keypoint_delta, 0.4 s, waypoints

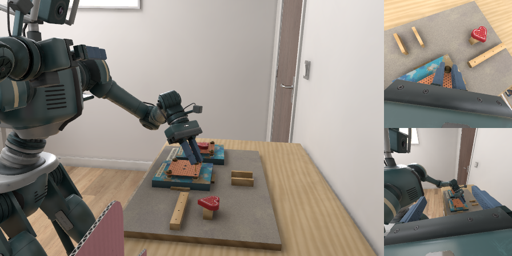R -230 41 664, 27 7 96, 94 -24 -24, 110. L 20 352 973, 43 79 -43, -72 1 -69, 18. Base. Camera 458, 1 25 97, 100 -2 0

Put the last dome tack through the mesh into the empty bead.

L500506500505500505495500494
